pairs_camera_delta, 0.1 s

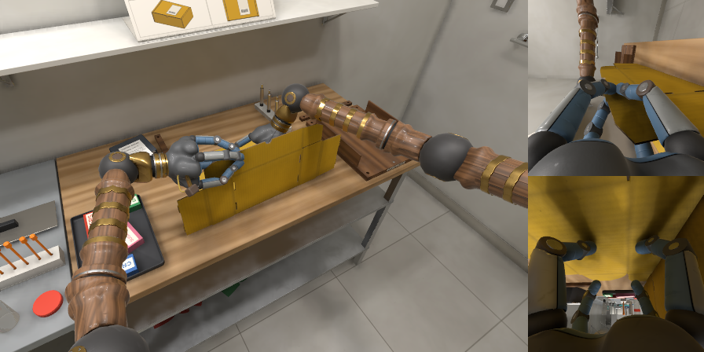R -40 -14 1012, -47 75 47, -24 41 -88, 99, tips 0 -59 178, 59 0 178, 0 60 179, -60 0 179. L -71 -47 802, 90 -12 41, 17 98 -10, 3, tips 0 12 178, 12 1 176, -1 -11 178, -11 0 178. Base. Camera 1607, 3 -70 -72

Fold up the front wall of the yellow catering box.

R: position x=+1 y=+8 z=+6 rotation rx=-0.8 ry=-0.5 rz=+0.2 grip=+11 thumb thumb_x=+0 thumb_y=-11 thumb_z=+2 index index_x=+18 index_y=-2 index_z=+2 middle middle_x=+0 middle_y=+0 middle_z=+0 ring ring_x=+0 ring_y=+0 ring_z=+0 | L: position x=+13 y=+18 z=-13 rotation rx=+5.8 ry=-2.6 rz=+2.8 grip=-3 thumb thumb_x=-1 thumb_y=-19 thumb_z=-13 index index_x=-19 index_y=-7 index_z=-12 middle middle_x=+0 middle_y=+28 middle_z=-20 ring ring_x=+26 ring_y=+5 ring_z=-19 | base forward=+0 left=+0 turn_left=+0.0
